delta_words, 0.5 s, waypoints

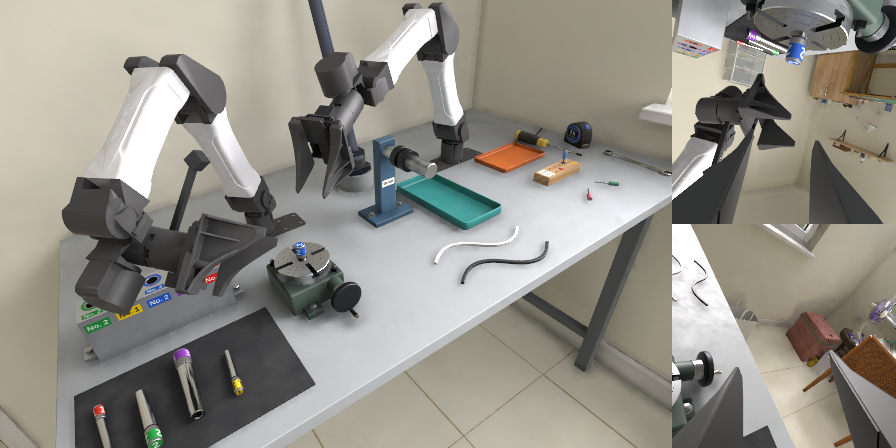R -128 299 442, 96 20 -18, 1 -70 -71, 75. L -70 317 606, -43 33 -84, 89 3 -45, 50. Camera 498, -5 54 84, 100 9 0

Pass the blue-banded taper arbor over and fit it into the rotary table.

R left 1 up 2 near 1 tipaway 0 L right 4 down 7 away 4 tipaway 1 tipright 1
